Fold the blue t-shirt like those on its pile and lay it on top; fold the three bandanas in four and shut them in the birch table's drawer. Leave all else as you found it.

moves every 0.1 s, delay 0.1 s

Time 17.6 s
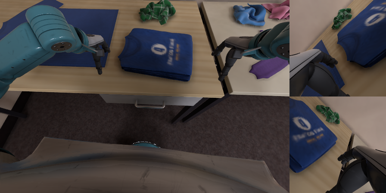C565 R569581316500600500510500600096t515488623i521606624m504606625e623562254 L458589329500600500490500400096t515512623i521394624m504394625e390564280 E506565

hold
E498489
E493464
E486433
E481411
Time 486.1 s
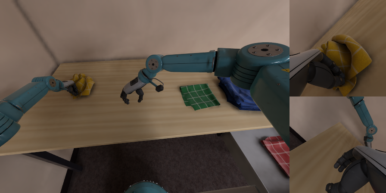C549 R487609333500600500401500490042t515518624i521575625m504576625e571542307 L386635370500600504510504401000t514458625i522449626m503452626e400569276 E494549

Lt502483494i498510496m501507497
L499503499t502485494i498509496m501505497
L499500499t502494497i500500499m500499498
L499497498t501502499i500495500m500494499
L499495498501500500500t501508500i500491501m500491500
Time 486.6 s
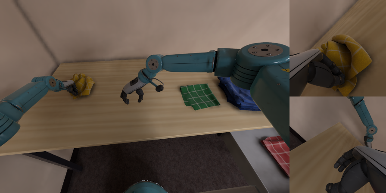C549 R487609333500600500401500490042t515518624i521575625m504576625e571542306 L386635369500600503510503401000t514456624i521447626m504450625e399568276 E494549

L500494499t501506501i500497500m500494501
L500494499t500508501i500496500m500493501
L500494498t500505500i500498499
L500495496t500507500i500494500m500493500
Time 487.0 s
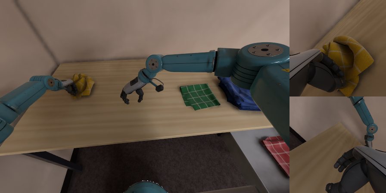C549 R487609333500600500401500490042t515518624i521575625m504576625e571542306 L386633369500600504510504401006t515463625i521442626m504443625e396568274 E494549

L500497495501500500500t500504500i500497500m500497500
L499497494t500507500i500494500m500494500
L500497494501500500500t500504500i500497500
L500497493t500507500i500493500m500493500
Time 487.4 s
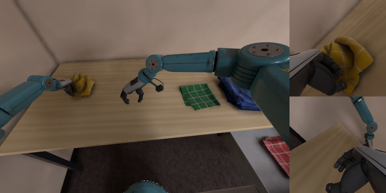C549 R487609333500600500401500490042t515518624i521575625m504576625e571542307 L386631367499600506510506401020t515471624i521436625m504435625e392568270 E494549

L500498495
L500499498
hold
hold
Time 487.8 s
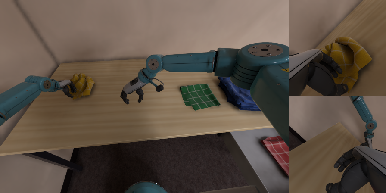C549 R487609333500600500401500490042t515518624i521575625m504576625e571542306 L386630365500600506510506401030t515475624i521431626m504431625e390567268 E494549

hold
L500501501500502500500
L499503502501504500500t500501500i500499500m500499500
L499504503501507500500
L499506503500509500500t500502500i500499500m500499500
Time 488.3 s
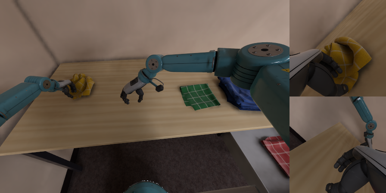C549 R487609333500600500401500490042t515518624i521575625m504576625e571542307 L386631366500600506506506400030t515476624i521430626m504430625e391568269 E494549

L500507503500508500500i500499500
L500507503500505500500
L500508501
L500507500
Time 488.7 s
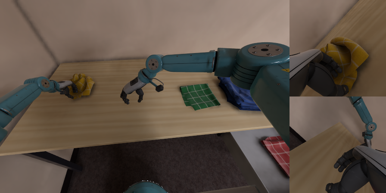C549 R487609333500600500401500490042t515518624i521575625m504576625e571542307 L386634367501600506497506400033t514477624i521429626m504430625e395569272 E494549

L499506500
L499505500
hold
hold
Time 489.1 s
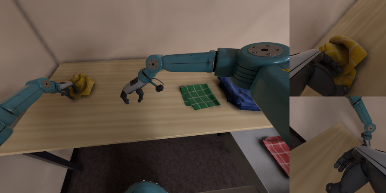C549 R487609333500600500401500490042t515518624i521575625m504576625e571542307 L385635367500600507497507400033t515478624i521429626m504430625e396570273 E494549

hold
L500504500t500498500i500502500m500501500
L500504501t501495499i500504499m500502499
Lt501486497i499509498m500505499
L500504501t502478494i499514496m501507498
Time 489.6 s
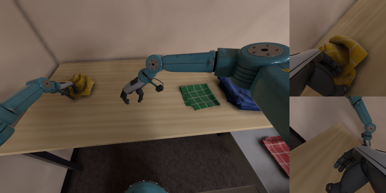C549 R487609333500600500401500490042t515518624i521575625m504576625e571542307 L385635368500600506497506400025t515473623i521433625m504432625e397570274 E494549

L500503501t502476492i499515495m501508497
L500502501t502483494i500513496m500507498
L500501501t501489496m500505499
L500501502i500510497m500504500
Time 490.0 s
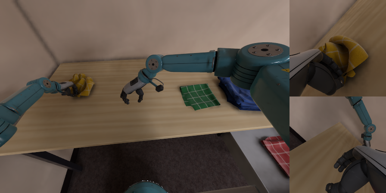C549 R487609333500600500401500490042t515518624i521575625m504576625e571542307 L385636368500600506497506400001t516457619i521442623m504440622e398570274 E494549

Lt501489496i499511497m500504500
L501501502t501488495i499512496m500505499
Lt502487495i499513496
L500502502t502486495m500505499
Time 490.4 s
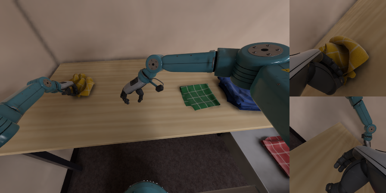C549 R487609333500600500401500490042t515518624i521575625m504576625e571542307 L386636369500600507496507400000t516457620i521443624m504443623e399570275 E494549

Lt502485494i500514495
L500502501t502484494m500505499
L500502501i499515494m500505498
L501502501t501483493m500506498
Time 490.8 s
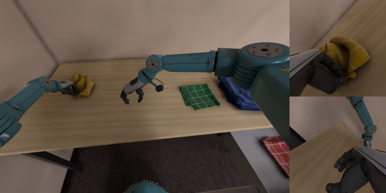C549 R487609333500600500401500490042t515518624i521575625m504576625e571542307 L385636370501600507497507400000t517457621i522443624m504444624e401569277 E494549

L501502501i498516494
Lm501506498
Lt502482492i499517493
Lt502481492
Lm500506497
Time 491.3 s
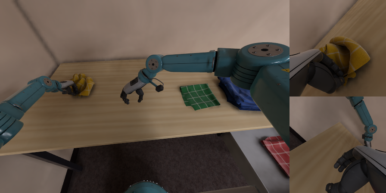C549 R487609333500600500401500490042t515518624i521575625m504576625e571542307 L386635370501600507497507400000t516457622i520443625m504446624e401569277 E494549

Li500517493
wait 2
Lt502480491i499518493
Lm501506497
L500503499
Lm501507497
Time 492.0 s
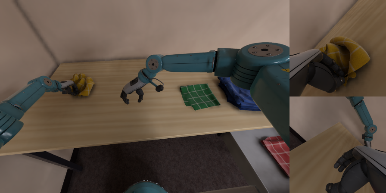C549 R487609333500600500401500490042t515518624i521575625m504576625e571542307 L386635370501600507497507400000t516458622i523445625m504446624e401569277 E494549

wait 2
Lt502479490
L500501499500500501500i496516493
L500497498501500501500
L500491497502500500500
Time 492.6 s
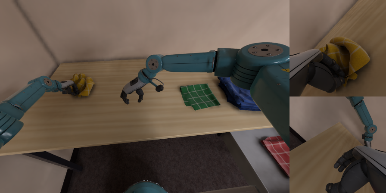C549 R487609333500600500401500490042t515518624i521575625m504576625e571542307 L386635370500600507497507400000t515457622i520447625m505447624e399569276 E494549

L502484497503500499500t503483492e479493485
L504479497504500500500
L506478496505499500500
L508479495506499499500i502515493
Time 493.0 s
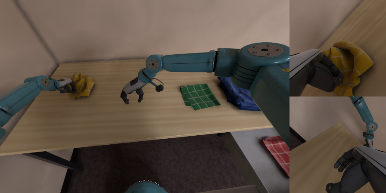C549 R487609333500600500401500490042t515518624i521575625m504576625e571542307 L387628369500599512497512401000t513454621i518447624m505449623e390566269 E494549

L508479494506499499500t502505503i503501501m499499502
L508479494506499500500t501504504i501503501m499501503
L508479495506499500500m499501502
L508479495506499499500t501498499i499506498m500501499
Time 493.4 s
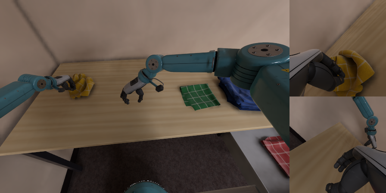C549 R487609333500600500401500490042t515518624i521575625m504576625e571542307 L391618367499598522499522402000t514458624i521447626m504449626e383564262 E494549

L508480495506499499500t501497499i500504498m500502499
L506486497
Lt501496499i499504499m500502500
L500499500500500500500i499504499
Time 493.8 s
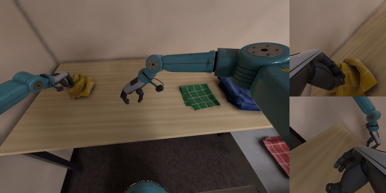C549 R487609333500600500401500490042t515518624i521575625m504576625e571542307 L393612366500596527500527404000t514457624i522448626m504449625e381563259 E494549

hold
Lt501497499
L500500500
Li500503499
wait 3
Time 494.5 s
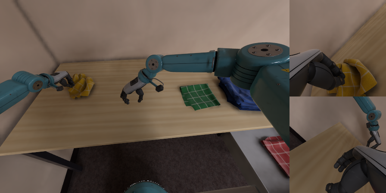C549 R487609333500600500401500490042t515518624i521575625m504576625e571542307 L393612366500596527500527404000t514458624i521448626m504450625e381563258 E494549

hold
hold
hold
hold
hold
Lt501497499
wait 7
Li500502499
hold
Lt500498499
L499502499499499500500t500499499i500501499m500500499
L498505499498498500500t500501500i500499500m500499500
L496509498496498500500t500508500i501490501m500492500
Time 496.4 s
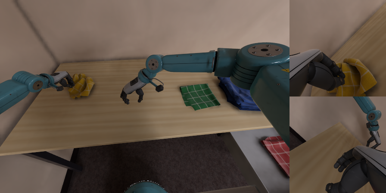C549 R487609333500600500401500490042t515518624i521575625m504576625e571542307 L392613365500597526501526403000t514458624i522448626m504449625e381564259 E494549

L494512497495497500500t500504500i500497500m500496500
L493513497495496500500t500508500i500493499m500492500
L494514497494496499500t500503500i499499499m500497500
L494513497494496499500t501508501i499493500m500492501
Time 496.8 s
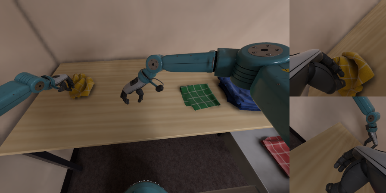C549 R487609333500600500401500490042t515518624i521575625m504576625e571542307 L390619364499598518506518402009t514465624i522441625m504442625e382564260 E494549

L494513497494496500500t501503500i500497500m500497500
L494513498495496500500t501507500i500493500m500493500
L494514498494497500500t500501500i500499500m500499500
L494514498494497500500t500505500i500495500m500494500
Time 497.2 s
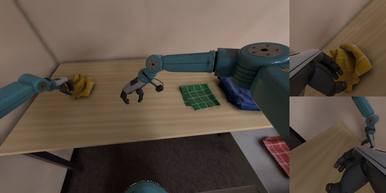C549 R487609333500600500401500490042t515518624i521575625m504576625e571542307 L387624362499600510512510401020t515471624i521435625m504436625e384566263 E494549

L495514498494497499500t500502500i500498500m500498500
L496515498495498499500t500504500i500496500m500496500
L496515499496499499500
L497515499497499500500
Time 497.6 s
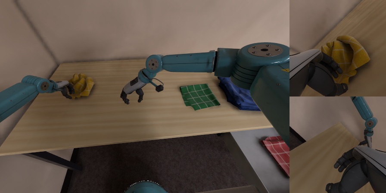C549 R487609333500600500401500490042t515518624i521575625m504576625e571542307 L385631361500600502515502401028t515474624i521432625m504432625e388567266 E494549

L499515500
L500513500
L500510500
L500505500
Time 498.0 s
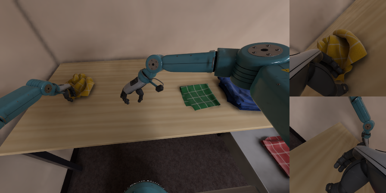C549 R487609333500600500401500490042t515518624i521575625m504576625e571542307 L385636361500600501515501401028t515475624i521432625m504432625e390569267 E494549

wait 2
L500503499
L500503498t501495500i500502500m500501500
Lt500498500i500501500m500502500
L500503497t500498500m500501500
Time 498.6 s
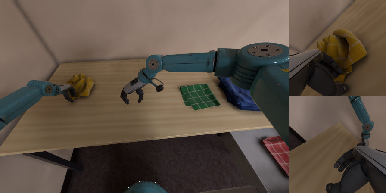C549 R487609333500600500401500490042t515518624i521575625m504576625e571542307 L385636361500600502515502401026t515473624i521432625m504432625e390569267 E494549

Lt501490498i499507499m500504499
L500503497t501486496i499510497m500505498
L501503497t502479493i499514496m501508498
L501502497i500511497
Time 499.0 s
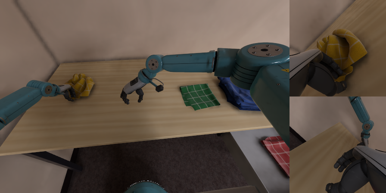C549 R487609333500600500401500490042t515518624i521575625m504576625e571542307 L385636361500600502515502401009t516462622i521440623m504437624e389569266 E494549

L500501497t501487495i500509497m500506499
Lt501488495i500510497m500504499
L500501498t501487495i499511497m500504499
L500501498t501486494i499512496m500504499
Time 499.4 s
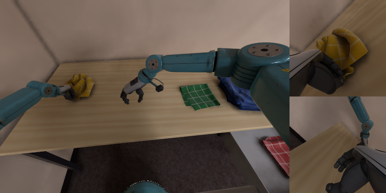C549 R487609333500600500401500490042t515518624i521575625m504576625e571542307 L385636360500600501515501401000t517456620i521443623m504443622e388569265 E494549

Lt501485494i499513495m500504499
L500502498i500514495m500504499
L500502497t502484493m500504499
Lm500504499
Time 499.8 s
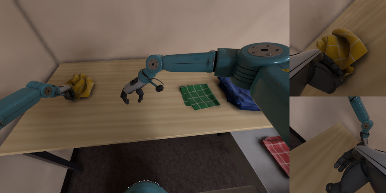C549 R487609333500600500401500490042t515518624i521575625m504576625e571542307 L385636359500600502515502401000t516456621i522443624m504445623e388569264 E494549

Lt502483493i498515495m500505499
hold
Li498515494
Lt502481491i499516493m501505497
hold
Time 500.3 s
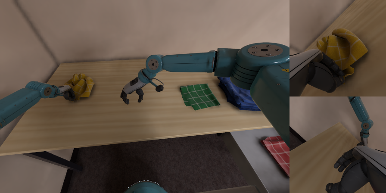C549 R487609333500600500401500490042t515518624i521575625m504576625e571542307 L385636359500600502515502401000t516456622i521444625m504447623e387569264 E494549

Li498516493
Lm500505498
hold
Lm500505498
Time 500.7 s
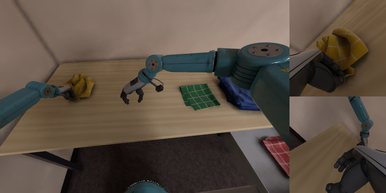C549 R487609333500600500401500490042t515518624i521575625m504576625e571542307 L385636359500600502515502401000t515456622i521444625m504448623e387569264 E494549

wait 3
L499500499500500500500
L499496499501500501500
L500491500503500501500
L500487500504500501500
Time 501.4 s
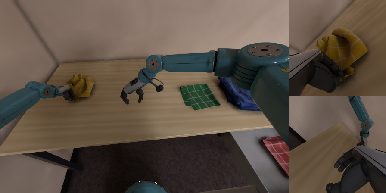C549 R487609333500600500401500490042t515518624i521575625m504576625e571542306 L385635358499600503515503401000t515456622i521444625m504448623e386569263 E494549

L501486500505500500500
L500486501505500500500
L501486501505500501500e492493493
L502486500506501501500
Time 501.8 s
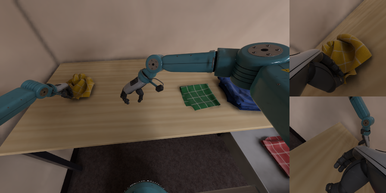C549 R487609333500600500401500490042t515518624i521575625m504576625e571542307 L386629359499600510515510402000t515456622i521444625m504448623e383567259 E494549

L502486500506501501500
L501486500506500500500
L502486500506500500500t503481491
L502487500505501501500
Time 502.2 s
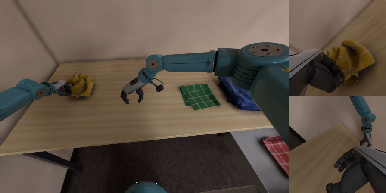C549 R487609333500600500401500490042t515518624i521575625m504576625e571542306 L386622359497598519514520403000t515456622i521444625m504448623e380565256 E494549

L503487500505501501500
L503486500505501501500
L504486501504501500500
L504487502503500500500
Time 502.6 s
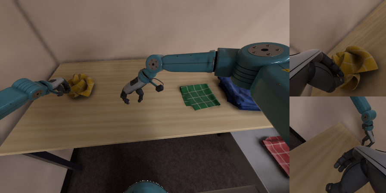C549 R487609333500600500401500490042t515518624i521575625m504576625e572542307 L387617359496597525513526404000t515456622i521444625m504448623e378565253 E494549

L504487501503500500500
L504487501503501500500
L504487501504501500500
L504487501504501501500
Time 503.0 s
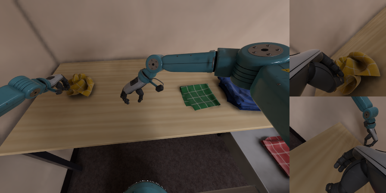C549 R487609333500600500401500490042t515518624i521575625m504576625e572542307 L389611360497595531512531406000t515456622i521444625m504448623e377564252 E494549

L505487501503500501500
L505487501503500500500
L504487501503501500500
L504487501503501501500
